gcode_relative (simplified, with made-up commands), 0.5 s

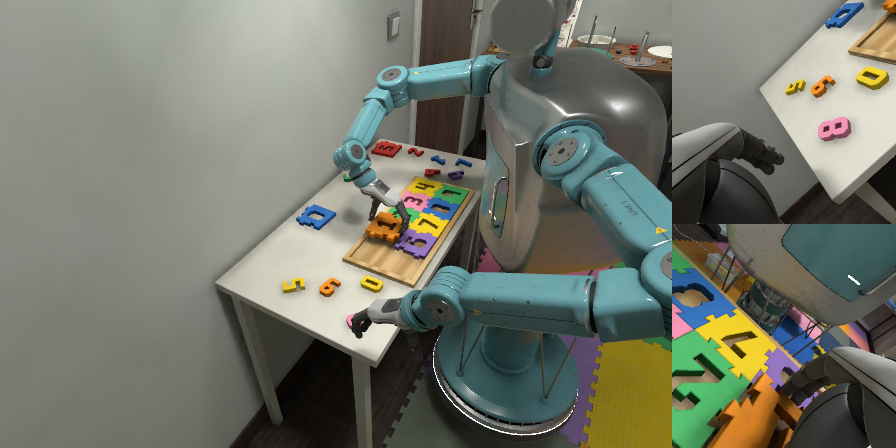R 397 -62 51, -1 1 -100, -88 48 2, 85, tips 15 -6 125, 21 94 126, 4 95 126. L 409 381 104, 0 1 -100, -88 48 0, 96, tips 15 12 123, 21 -106 124, 4 -106 125. Base. Camera 430 874 766, 10 -79 -61, -100 -7 -7

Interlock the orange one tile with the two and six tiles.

T1 G91 G1 X-2.1 Y-0.1 Z-15.0 A3.7 B-2.1 C-0.1 S83.1
